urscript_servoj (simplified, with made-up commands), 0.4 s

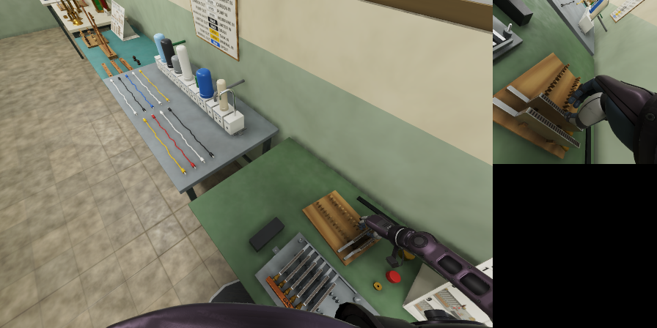R joints -10 64 -26 80 103 -18 -64, 364 -413 100, 11 -11 -99, 86 51 3, 15, tips 13 26 104, 19 54 105, 6 54 105, -9 34 55, -18 32 50. Torso joints 903. Base. Camera 123 0 795, 59 4 -80, 6 -100 0
servoj([-0.1808, 1.1130, -0.4484, 1.3993, 1.8012, -0.3064, -1.1188])
rq_move(207)
set_thumb([0.013, 0.026, 0.104])
set_index([0.019, 0.054, 0.105])
set_middle([0.006, 0.054, 0.105])
set_ring([-0.009, 0.034, 0.055])
set_little([-0.018, 0.032, 0.050])
set_torso([0.903])
set_base([0.000, 0.000, 0.0000])

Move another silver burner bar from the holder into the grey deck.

servoj([-0.1701, 1.1171, -0.4690, 1.3895, 1.7715, -0.3233, -1.1299])
set_index([0.019, 0.053, 0.105])
